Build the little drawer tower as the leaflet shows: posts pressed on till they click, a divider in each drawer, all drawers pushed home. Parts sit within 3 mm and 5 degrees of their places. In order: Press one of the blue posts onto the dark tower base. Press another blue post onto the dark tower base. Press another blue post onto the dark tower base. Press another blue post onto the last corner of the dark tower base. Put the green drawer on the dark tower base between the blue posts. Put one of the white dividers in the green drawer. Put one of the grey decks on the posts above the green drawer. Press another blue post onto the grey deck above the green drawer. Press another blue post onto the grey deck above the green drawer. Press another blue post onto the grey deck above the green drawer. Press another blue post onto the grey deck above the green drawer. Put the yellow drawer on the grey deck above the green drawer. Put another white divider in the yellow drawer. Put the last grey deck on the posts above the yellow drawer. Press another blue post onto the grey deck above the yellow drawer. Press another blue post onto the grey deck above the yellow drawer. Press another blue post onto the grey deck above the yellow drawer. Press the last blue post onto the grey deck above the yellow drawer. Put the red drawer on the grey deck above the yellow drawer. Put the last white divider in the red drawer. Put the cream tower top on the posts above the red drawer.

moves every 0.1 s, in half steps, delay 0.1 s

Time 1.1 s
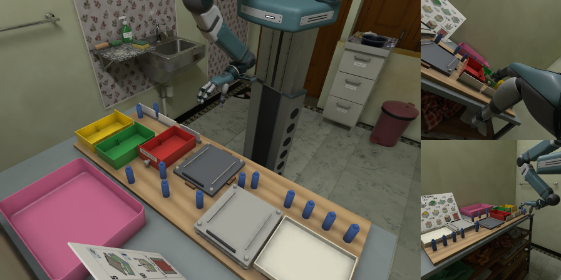C539 R503630474465588468428453449096t515488623i523605624m506606625e491534469

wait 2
Ri501500500
Ri502500500m501500500
Rm502500500
Rm502500500
hold
Ri501500500
hold
Rt500501500i500499500m500499500
R500496490502496500500t500511501i500485501m500488500
R495492472503492497500t500512501i500485501
R491486447505486495500t500515501i500487500m500488500
R489480418506480492500t500513500i500489500m500488500
R489476402510476491500t500512500i500488500m500488500
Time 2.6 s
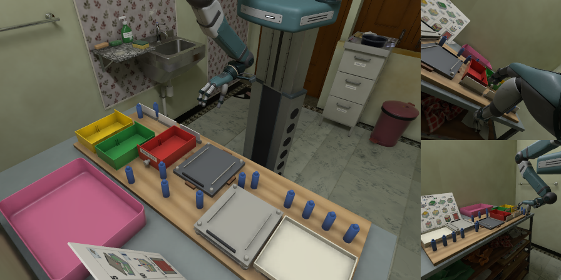C539 R502629468469589468430455444077t515500624i524590625m506594625e493527465

R489472396510478491500t500512500i500488500m500488500
R488466398510480491500t500512500i500488500m500488500
R488462400511482493500t500510500i500495500m500488500
R490458399511484493500t500507500i500495500m500495500
R490456399513486493500t500502500m500496500
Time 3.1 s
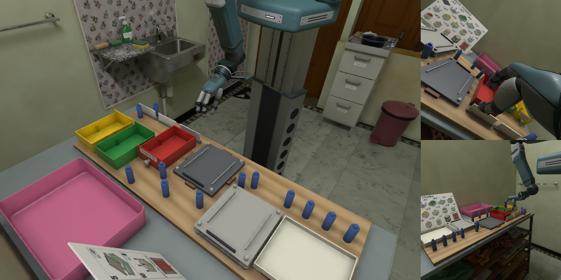C539 R499621440481594472440466427040t515519624i524573625m506575625e505498455

R491456401513486493500t500499500i500499500m500499500
R491454403511488493500t500508498i500495499m500494498
R489450404511490493500t500501500i500499500m500499500
R491450403511490493500t501509498i500496499m500496499
R491450403511490495500t500498501i500502501m500502501
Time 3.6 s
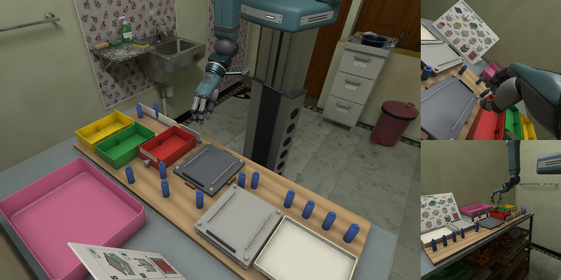C539 R497609414490598481448478417029t515525624i524569625m506569624e517476456

R489448404511490495500i500502500
R490446406511492495500
R490444408511492495500i500501500
R493438411511492495500
R493428419509494496500
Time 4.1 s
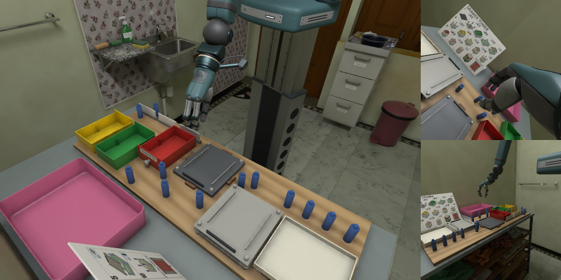C539 R494595388496600491455490411032t515523625i524571625m506571625e524468458

R493422428507496496500
R494418433507496496500
R495428446508496498500
R495450462
R497472478502498500500
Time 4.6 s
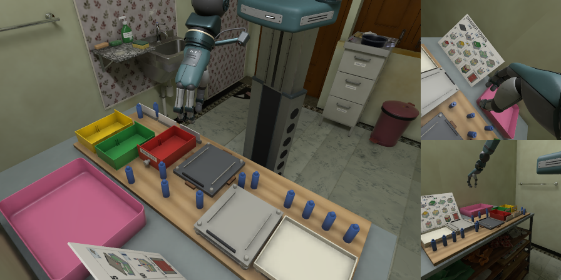C539 R492576371500600498458498409033t515523625i524571625m506571625e528464458

R500488492
hold
hold
hold
R500504500
R500512500e500512500
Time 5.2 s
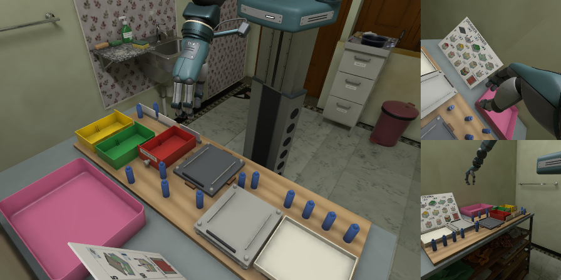C539 R492571367500600500460500409033t515523625i524571625m506571625e529464458

R500522500e500524500
R500532500e500534502
R500542500e500542500
R500550502e500546498
R498552500e497546497
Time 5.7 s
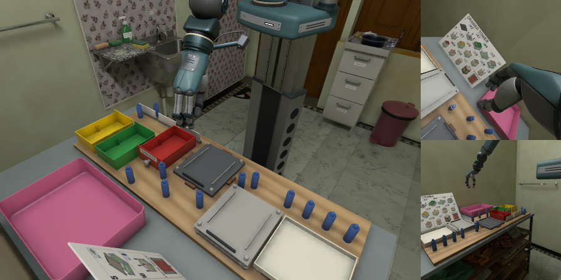C539 R492578367500600500460500409033t515523625i524571625m506571625e529472458

R498546500e500542498
R500540500e500540500
R500540502e500540500
R500538502e500540500
R500540500e500540500
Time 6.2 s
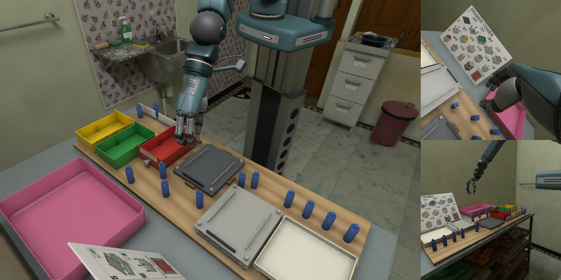C539 R492590367500600500460500409033t515523625i524571625m506571625e528483458

R500538500e500540500
R500540500e500540500
R500540500e500540500
R500538500e500540500
R500540500e500540500
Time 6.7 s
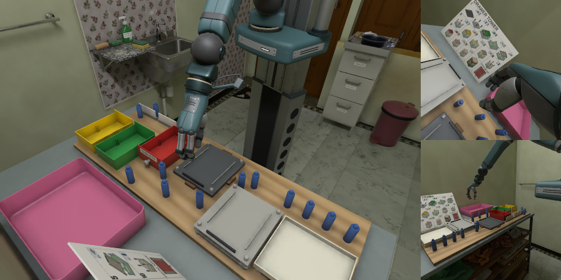C539 R492602367500600500460500409033t515523625i524571625m506571625e528494458

R500540500e500540500
R500540500e500540500
R500538500e500538502
R500538502e500538502
R500538502e500538502
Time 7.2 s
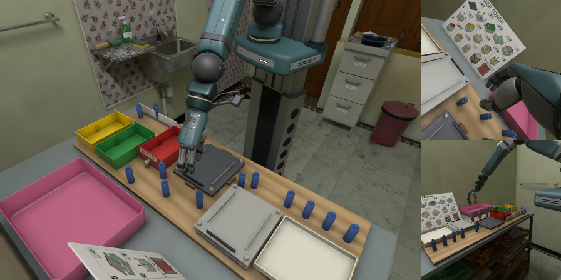C539 R492613367500600500460500409033t515523625i524571625m506571625e528505458

R498532500e500536502
R498522500e501528504
R500510500e501516504
hold
hold
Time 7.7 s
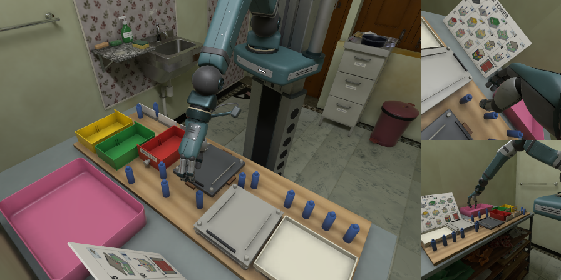C539 R492620367500600500460500409033t515523625i524571625m506571625e529514458

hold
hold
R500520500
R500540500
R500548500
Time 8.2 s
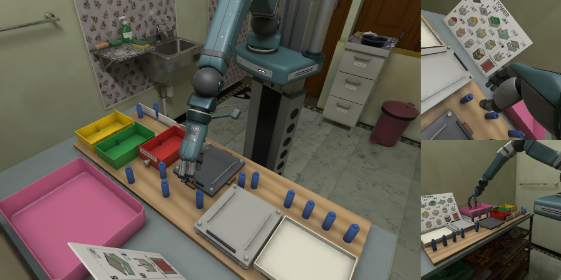C539 R492623367500600500460500409033t515523625i524571625m506571625e528514458

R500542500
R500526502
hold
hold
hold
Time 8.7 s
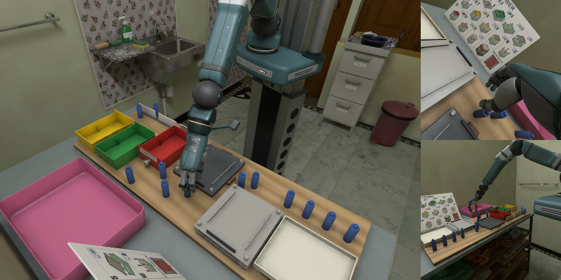C539 R492630367500600500460500409033t515523625i524571625m506571625e527519455

hold
hold
R490502511500504500500
R478502522500506500500
R461500536500508500500
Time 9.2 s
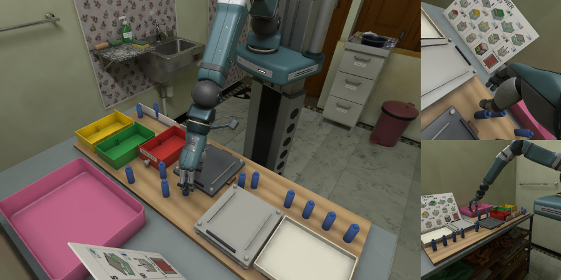C539 R491630368500600500458500409033t515523625i524571625m506571625e527519455

R450500547500512500500
R456500541500510500500
R470500528500506500500
R485502514
hold
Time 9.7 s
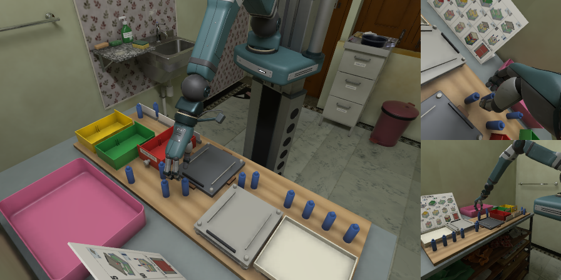C539 R481630377500600500452500413033t515523625i524571625m506571625e522516459

R499500502500500500500
hold
hold
hold
R505510497
R513520495500498500500
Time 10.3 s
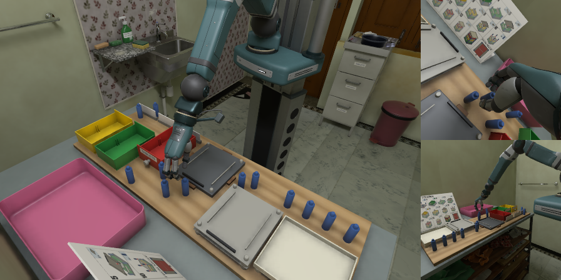C539 R481630378500600500451500413033t515523625i524571625m506571625e522516460

R517532494500496500500
R517540494500496500500t500501500
R512538497t500509498i500496499m500496499
R504530499t500503500i500497500m500497500
R502516500t501510498i500495499m500495499
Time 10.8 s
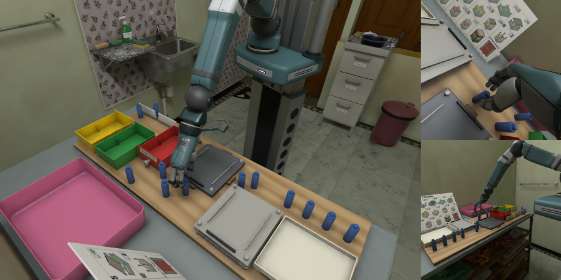C539 R484638376500600500453500412032t515524625i524571625m506571625e522521456

R500504500t500498500i500501500m500501500
Ri500500501m501500500
Rt499500501i500497501m500496501
Rt500502501m500496500
Ri500494500m500495500
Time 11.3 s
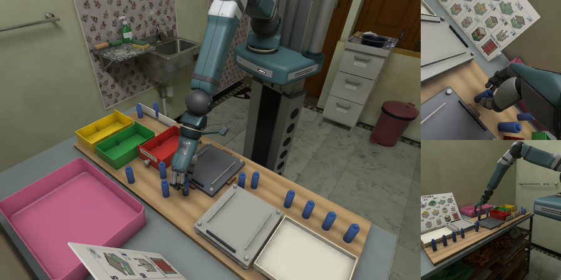C539 R484641376500600500453500412025t515528624i524568626m506568625e522522455

Rt500504500i500494500m500495500
Rt500505500i500494500
Rt500500499i500493500m500501500
Rt500506498i499496498m500497498
Rt502519494i498491496m499491496
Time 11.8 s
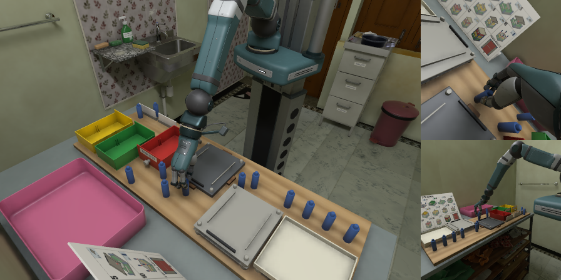C539 R484641376500600500453500412016t515530625i524560626m506562626e522522455

Rt503525491i498490495m499488495
hold
hold
Rt502522492
hold
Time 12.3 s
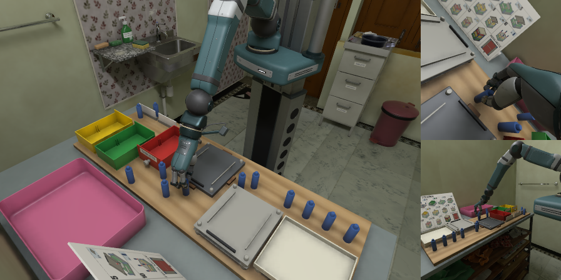C539 R484641376500600500453500412012t515533624i524559625m506562625e522522455

hold
R500484502
R501468506
R508460523t503523491i497488496m500488495
R512462540t503524491
R517472555500502500500
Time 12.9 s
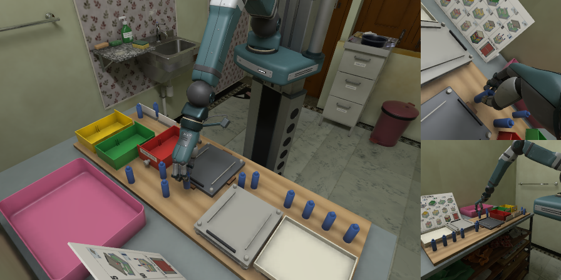C539 R486634380500600500453500412012t515533624i524559625m506562625e523517458

R520482567t503527489i497486494m499486494
R526490582500504500500t503530487i497485493m499485493
R530494598
R533496603502504500500i498485494
R533496603502506500500t504530487
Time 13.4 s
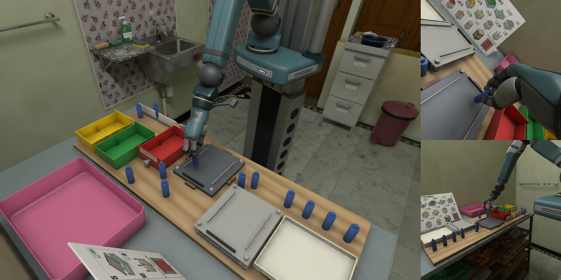C539 R492631399499600499451499413012t515533624i523559625m505561625e526505468

R531496604502506500500
R530496602502506500500
R527498586502506500500
R518502566
R510512541502502500500
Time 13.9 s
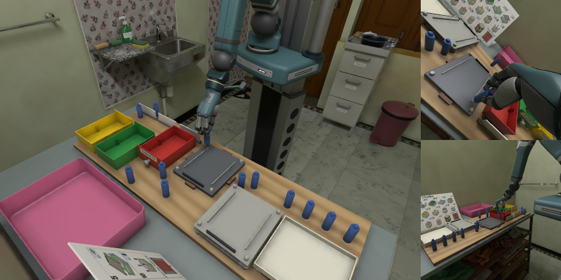C539 R500629425499600499446499416012t515533624i524558625m505561625e530495479

R505520521
R502516510
hold
hold
hold
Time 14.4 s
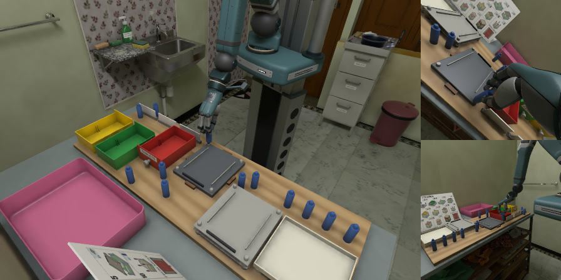C539 R502632431499600500446500416012t515533624i524558625m505561625e529496479

hold
R498504499500502498500
R497510497
R497516497
R500520498
R500520502
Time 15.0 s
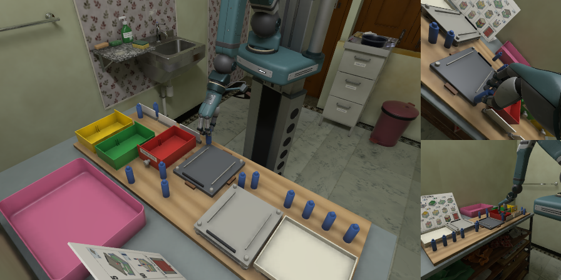C539 R501634431500600500445500417012t515533624i524558625m505561625e528497477

R500518502
R500518502
R500520502
R500520502
hold
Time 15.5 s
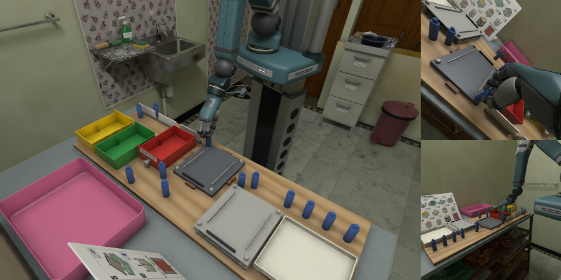C539 R502637431500600499445499417011t515533624i524558625m505561625e526500475

hold
R500510502t501516495i498493497m500492497
R500502502t500499500i500499500m500499500
R500502500t500498500i500502500m500502500
R500500502t500496500i500504500m500504500
R500484502t500493500i501510500m500509500
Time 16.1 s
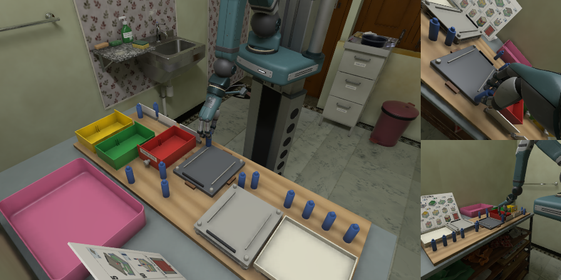C539 R502637431500600500445500417015t515530624i525559625m505562625e526499475

R499466502t500493500i500511500m501510500
R493456506500502500500i499508500m501505500
R482458512500506500500t500500501i499501500m501499500
R467472524500512500500t500501500i499498500
R451488536500516500500
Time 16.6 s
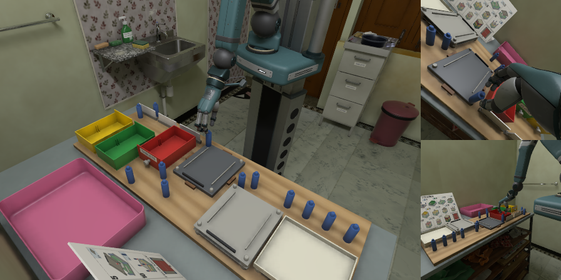C539 R501630432500600500444500417032t515524624i524571625m506572625e530493482

R432498549500522500500t500501500
R418502561500526500500
R413504566500528500500
R409504567500528500500
R408504569502528500500
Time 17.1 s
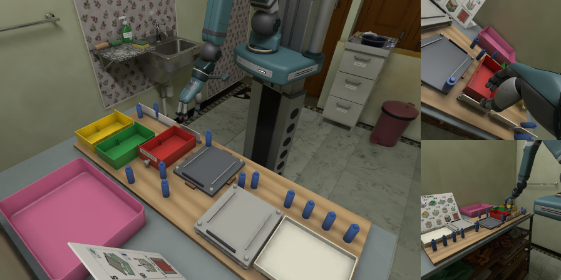C539 R482628445500600499427500432028t515525625i524568625m506569625e523493489

R408502569502528500500
R410502569500526502500
R410504571500524502500
R410504571500524502500
R410504571500524502500
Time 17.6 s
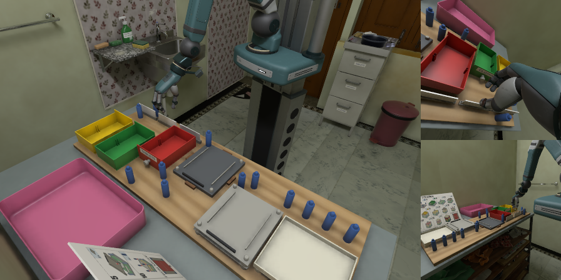C539 R458629462501600500412500452028t515525625i524568625m506569625e513495497

R410502571500522500500
R410502569500520500500
R412502568500520502500
R417504567500518502500
R434502553500514502500
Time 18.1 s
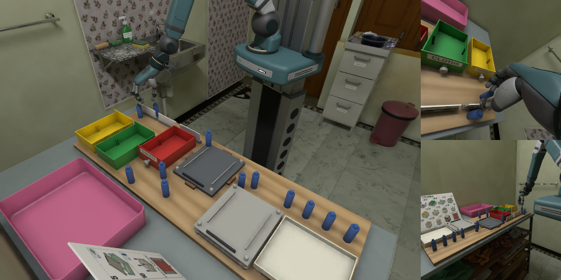C539 R435629480501600500404500472028t516525625i524568625m506569625e503500505

R455500535500508500500
R480500519
R494500510500500502500
R499500504500500502500
hold
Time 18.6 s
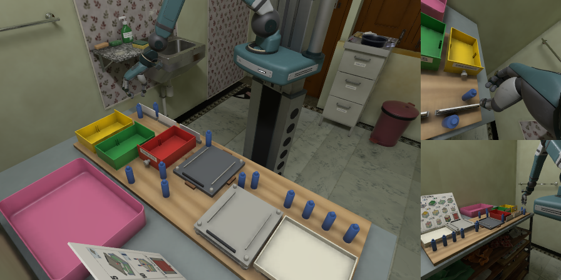C539 R425630488500600500402500478028t516525625i524568625m506569625e498503508

hold
hold
R504510489500498500500
R507520478500496500500
R508530471500494500500
R508538471500494500500t500501499m500501500
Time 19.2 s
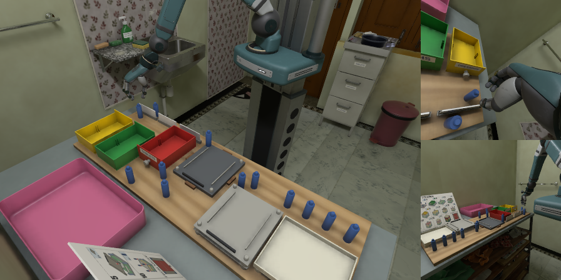C539 R425631486500600500403500477028t516525625i524568625m506569625e497504507

R504536481500496500500t500501500i500499500m500499501
R500530492500498500500
R501518498
R502506500
hold
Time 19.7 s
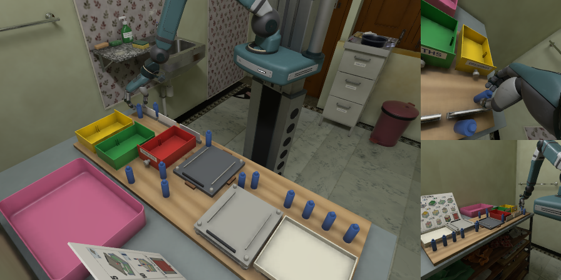C539 R426640482500600500404500474027t516526624i524568625m506568626e493510504

Rt499505500i500496500m500494500
hold
Rt500505500i500496500m500494499
Rt500505500i500496500m500494499
Rt500500499i500496500m500499499
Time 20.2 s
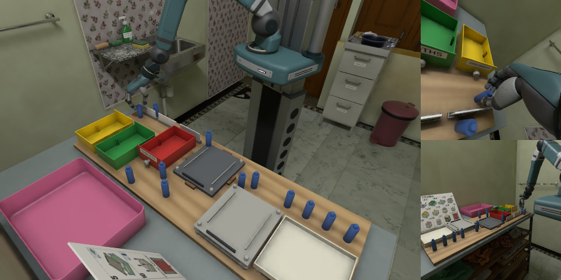C539 R426640482500600500403500474018t515530625i524564625m506563626e493510504

Ri500495500
Rt500500499i500495500
Ri500497500
Rt501513497i499496498m500495498
Rt502524492i498491496m499489496
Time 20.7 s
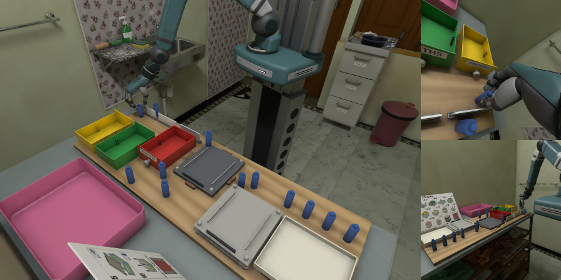C539 R426640482500600500403500474017t515529624i524559626m506562625e493510504

hold
Ri498490496
Rt502521492i498489496m500489495
Rt502522492m500488495
hold
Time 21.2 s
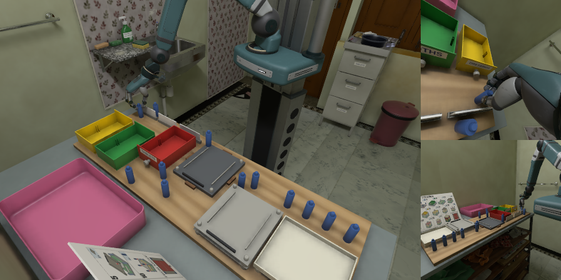C539 R426640482500600500403500474013t515532624i524559625m506562625e493510504

R500496500t502523491i498488495m499487494
R504484499t502524491
R509470494500498500500
R522464482500494500500t502525490
R540466470500492500500t503526490m500487494
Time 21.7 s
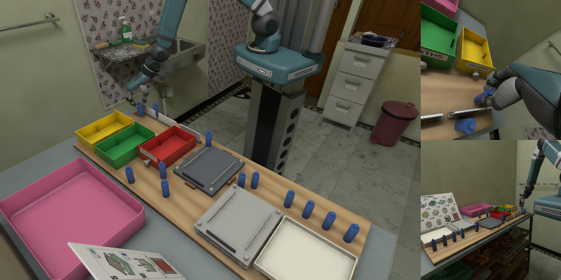C539 R427637481500600500404500473012t515532624i525558625m506561625e495507504

R562468456500488500500i497488495m500486493
R576470447500484500500t503527489
R583472441500480500500t503529488i496487495m499485493
R586476438500480500500
R586478438500478498500
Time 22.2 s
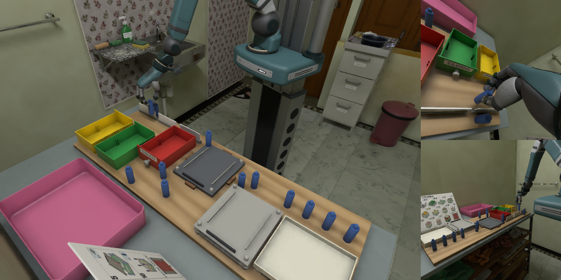C539 R444628470499600500408499461012t515532624i524558625m507561625e507498500

R586480436500478498500i497486494
R589480433500476498500
R589480433500474498500
R589482435500474498500
R589482435500474498500
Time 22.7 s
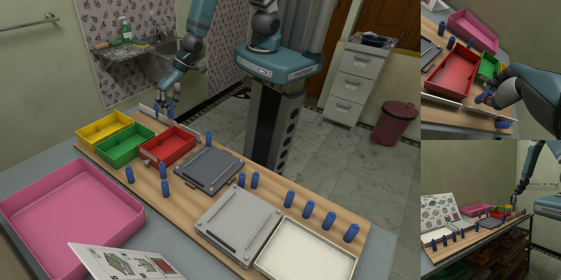C539 R467622454499600500419500442012t515532624i523558625m507561625e521491496

R589480433500474498500
R591480433500472498500
R591482433500472498500
R591484435500472498500
R589494435500472498500
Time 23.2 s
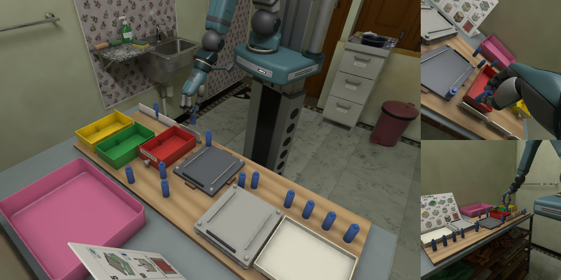C539 R490617438499600501436500423012t515532624i523558625m507561625e533487494

R589508435498472499500
R589522435498474499500
R588532438500474498500
R588536438500474498500
R586536440498474499500
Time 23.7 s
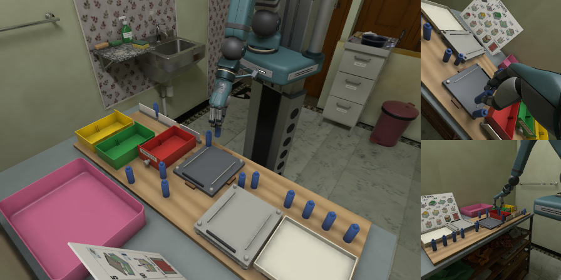C539 R512620422500600501457500410012t515532624i523558625m507561625e539489485

R578534446498478500500
R564532456500482498500
R542532471500490498500
R525530486498494499500
R513518493
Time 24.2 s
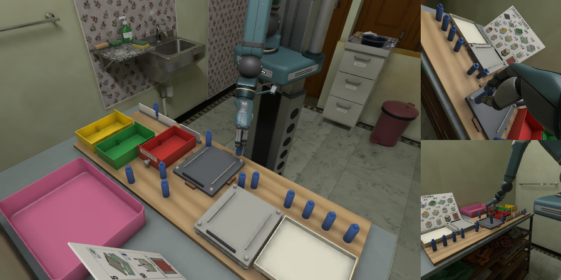C539 R528629410500600501473501404012t515532624i523558625m507561625e543496472

hold
hold
hold
hold
R502504500
R503508497
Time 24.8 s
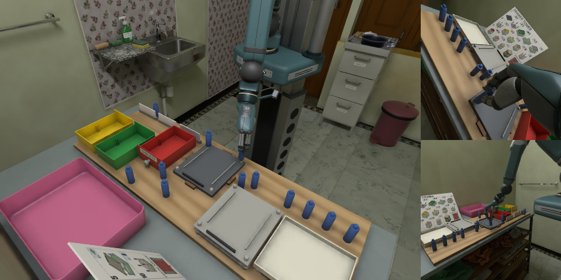C539 R531632409500600500475500403012t515532624i523558625m507561625e543498470

R501514498
R500520500502500500500t502529488m499484492
R497520503
R497518503
R499518502i498487495m498484492
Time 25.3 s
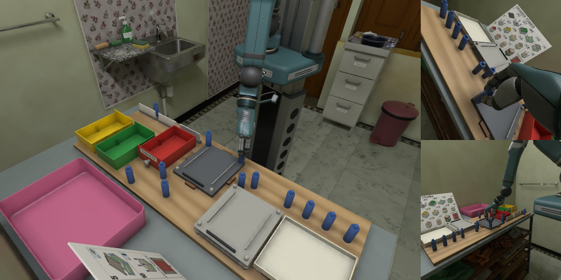C539 R531636408500600500475500403012t515532624i523558625m507561625e542500466

R499520504500500500500
R499520502
Rt504530487i498487495m499486494
hold
hold
R500508502t502515495i498493498m500492497
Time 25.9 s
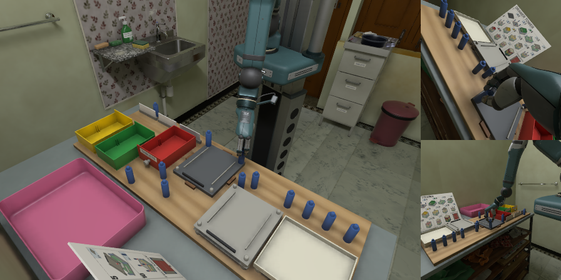C539 R531637409500600499475499403011t514533624i524557625m505561624e542501465

R500500502t500499500i499500500m500499500
Rt500497500i500502500m500502500
R499498502t500496500i500504500m500504500
R499486502t500493500i500510500m501508500
R498470500t500497500i500505500m501503500
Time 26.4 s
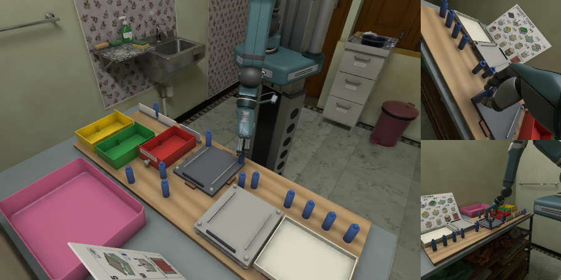C539 R531636409500600500475500403019t514529624i524562625m505565625e542501466

R487462499500504500500t501495500i500508500m501504500
R472464496500506500500
R453478491500510500500
R436492489500514500500m500501500
R417500487500518500500
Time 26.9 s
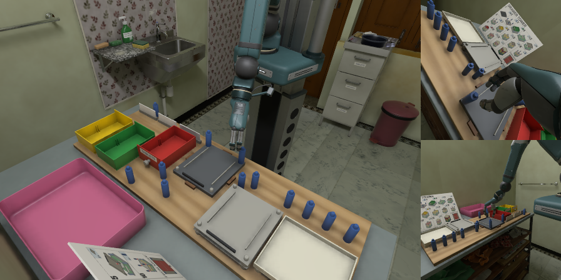C539 R523628407500600500469500405032t515523624i524571625m506570625e541496472

R402502484500520500500
R393504484500520500500
R391504485500518502500
R394504486500518502500
R394504486500518500500
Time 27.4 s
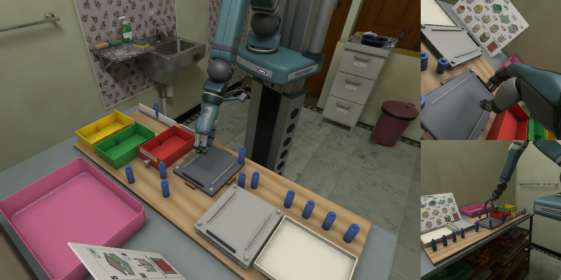C539 R497629403500600501453501412032t515523624i524571625m506571625e530501471

R393504484499516502500
R393502484499514502500
R396502486500514502500
R400504487500514500500
R424504491498510500500
